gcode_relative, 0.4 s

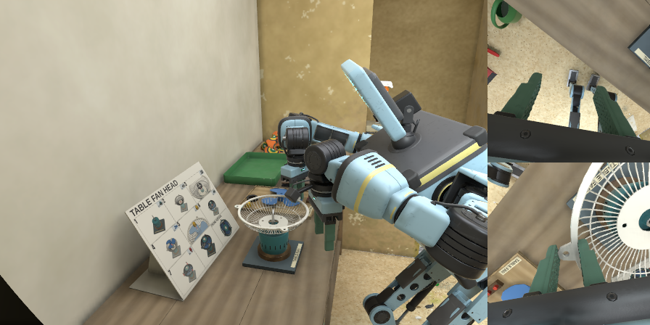R 449 -81 175, 0 -1 -100, 81 58 0, 25. L 465 251 222, -1 0 -100, 0 -100 0, 66. Base. Camera 710 975 692, -8 -94 -33, -99 10 -6

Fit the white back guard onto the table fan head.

T1 G91 G1 X0.5 Y-0.8 Z-8.7 A0.5 B-0.1 C0.0 S0.1
